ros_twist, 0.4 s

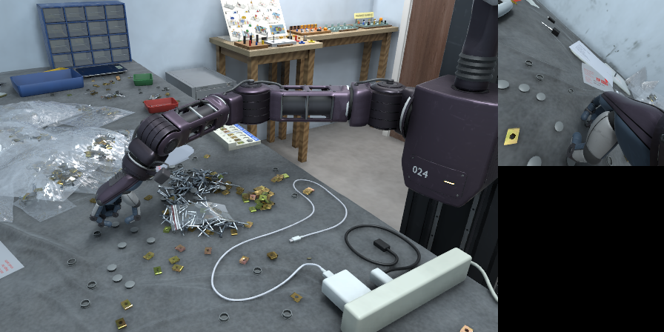R 650 -369 38, 0 0 -100, 92 -39 0, 13, tips 14 21 91, 14 57 92, 6 37 62, -8 34 56, -18 33 50. Base. Camera 899 302 512, -59 -67 -45, -75 66 1

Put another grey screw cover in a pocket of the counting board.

twist: {linear: {x: 0.008, y: 0.021, z: -0.049}, angular: {x: 0.00, y: 0.00, z: 0.00}}
gripper: {position: 0.014}
thumb: {thumb_x: 0.000, thumb_y: 0.000, thumb_z: 0.000}
index: {index_x: 0.000, index_y: 0.004, index_z: 0.000}
middle: {middle_x: 0.000, middle_y: 0.000, middle_z: 0.000}
ring: {ring_x: 0.000, ring_y: 0.000, ring_z: 0.000}
little: {little_x: 0.000, little_y: 0.000, little_z: 0.000}
cmd_vel: {linear: {x: 0.000, y: 0.000}, angular: {z: 0.000}}
